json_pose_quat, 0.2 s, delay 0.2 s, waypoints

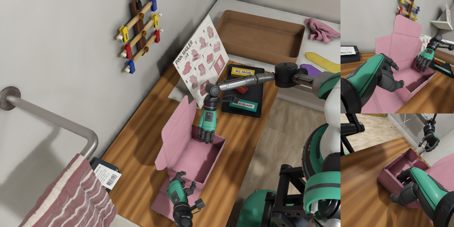R 477 -105 54, -4 1 -100, -15 99 1, 39, tips 16 20 124, 21 74 125, 5 74 125, -13 75 122, -28 77 109. L 488 165 123, -16 -82 -55, -89 35 -27, 22, tips 15 -21 125, 15 -73 126, 6 -44 74, -10 -40 66, -21 -39 60. Base. Camera 323 652 1195, 26 -56 -79, -93 -38 -4
{"right": {"position": [0.477, -0.105, 0.054], "rotation": [0.018, 0.078, -0.997, -0.005], "gripper": 0.039, "thumb": [0.016, 0.020, 0.124], "index": [0.021, 0.074, 0.125], "middle": [0.005, 0.074, 0.125], "ring": [-0.013, 0.075, 0.122], "little": [-0.028, 0.077, 0.109]}, "left": {"position": [0.488, 0.165, 0.123], "rotation": [0.311, 0.441, -0.761, 0.360], "gripper": 0.022, "thumb": [0.015, -0.021, 0.125], "index": [0.015, -0.073, 0.126], "middle": [0.006, -0.044, 0.074], "ring": [-0.010, -0.040, 0.066], "little": [-0.021, -0.039, 0.060]}, "base": [0.000, 0.000, 0.000]}

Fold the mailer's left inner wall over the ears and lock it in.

{"right": {"position": [0.477, -0.105, 0.056], "thumb": [0.015, 0.021, 0.124], "middle": [0.004, 0.073, 0.125], "ring": [-0.013, 0.073, 0.122], "little": [-0.028, 0.075, 0.109]}, "left": {"position": [0.488, 0.167, 0.123], "rotation": [0.304, 0.432, -0.772, 0.354], "middle": [0.006, -0.043, 0.074], "ring": [-0.010, -0.040, 0.065], "little": [-0.021, -0.039, 0.059]}}
